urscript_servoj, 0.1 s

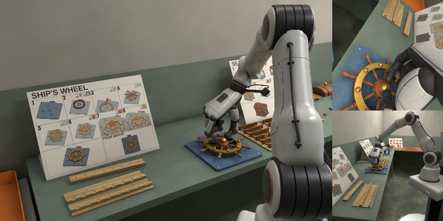R joints 69 30 93 5 88 -153, 331 -447 45, -6 -7 -100, 71 70 -9, 7, tips 21 44 156, 28 83 157, 9 63 99, -14 59 88, -31 58 79. Torso joints 508. Base. Camera 81 583 603, 39 -84 -38, -91 -42 -1
servoj([1.2060, 0.5159, 1.6263, 0.0870, 1.5277, -2.6678])
rq_move(241)
set_thumb([0.021, 0.044, 0.156])
set_index([0.028, 0.083, 0.157])
set_middle([0.009, 0.063, 0.099])
set_ring([-0.014, 0.059, 0.088])
set_little([-0.031, 0.058, 0.079])
set_torso([0.508])
set_base([0.000, 0.000, 0.0000])

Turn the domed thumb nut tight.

servoj([1.2068, 0.5138, 1.6304, 0.0877, 1.5253, -2.6675])
rq_move(247)
set_thumb([0.024, 0.043, 0.155])
set_index([0.026, 0.085, 0.157])
set_middle([0.009, 0.063, 0.098])
set_ring([-0.014, 0.059, 0.087])
set_little([-0.030, 0.058, 0.079])
